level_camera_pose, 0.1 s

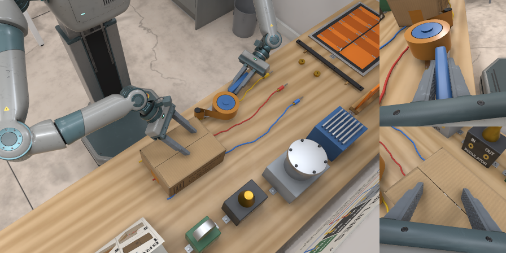R 13 932 480, 66 73 -18, -27 0 -96, 79. L 203 1019 771, -60 44 -67, -74 0 67, 22. Base. Camera 1053, 1 87 50, 100 -2 0
R503733370566573482473500404079 L551755443440544433426500567022 B500500500

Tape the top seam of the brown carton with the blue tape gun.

R504735370565573481473500404079 L551745443439542433426500567000
